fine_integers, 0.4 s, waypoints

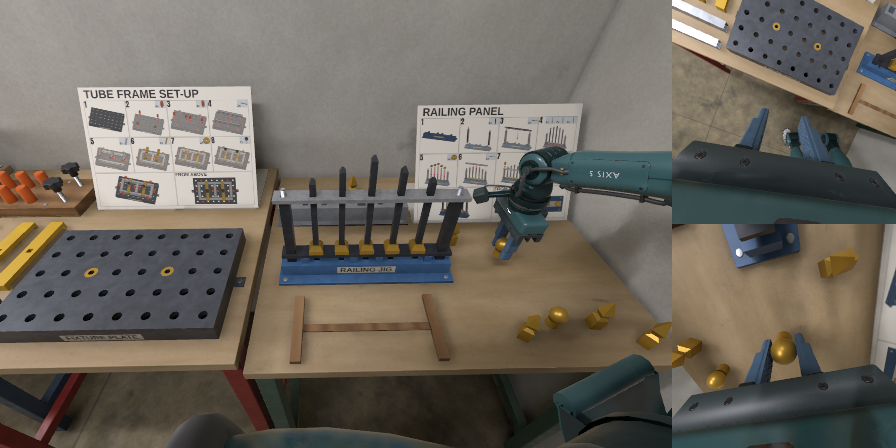R 424 -540 67, 0 0 -100, 94 -34 1, 30. L 386 268 332, 34 -6 -94, -17 -99 0, 43. Base. Head -21 42. Camera 107 -30 568, 69 -26 -67, -35 -94 0
42376,-54040,6736,25622,18082,15,3048,38559,26791,33190,30541,-2606,5425,4270,0,0,0,-3615,7337

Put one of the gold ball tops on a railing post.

47487,-52325,20444,25650,18098,-26,27,38564,26800,33185,30539,-2606,5427,4270,-18,-22,3,-3610,7337
